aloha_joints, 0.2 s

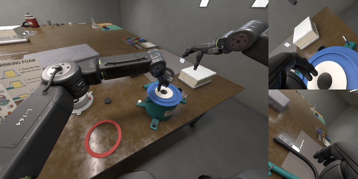R joints 139 75 -120 105 89 -54 21, 546 -347 353, 25 6 -97, 95 20 26, 81, tips 13 -10 103, 18 89 104, 3 90 105, -11 90 102, -24 88 86. L joints 99 -3 -89 79 81 -60 32, 487 -205 238, -1 1 -100, -57 82 1, 45, tips 12 -11 104, 20 -68 105, 5 -68 105, -8 -34 54, -18 -33 48. Torso joints 753. Base. Head -6 43. Camera 137 -12 568, 73 -8 -68, -11 -99 0
[1.732, -0.049, -1.558, 1.379, 1.412, -1.048, 0.551, 0.56, 0.012, -0.011, 0.104, 0.020, -0.068, 0.105, 0.005, -0.068, 0.105, -0.008, -0.034, 0.054, -0.018, -0.033, 0.048, 2.421, 1.301, -2.090, 1.838, 1.559, -0.945, 0.367, 1.00, 0.013, -0.010, 0.103, 0.018, 0.089, 0.104, 0.003, 0.090, 0.105, -0.011, 0.090, 0.102, -0.024, 0.088, 0.086, 0.753, 0.000, 0.000, 0.000, -0.107, 0.750]

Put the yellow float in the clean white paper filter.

[1.735, -0.012, -1.556, 1.406, 1.412, -1.054, 0.559, 0.63, 0.013, -0.006, 0.104, 0.020, -0.074, 0.105, 0.005, -0.073, 0.105, -0.008, -0.034, 0.055, -0.017, -0.033, 0.049, 2.421, 1.301, -2.090, 1.839, 1.558, -0.946, 0.369, 1.00, 0.013, -0.010, 0.103, 0.018, 0.089, 0.104, 0.003, 0.089, 0.105, -0.011, 0.090, 0.102, -0.024, 0.088, 0.086, 0.753, 0.000, 0.000, 0.000, -0.105, 0.750]
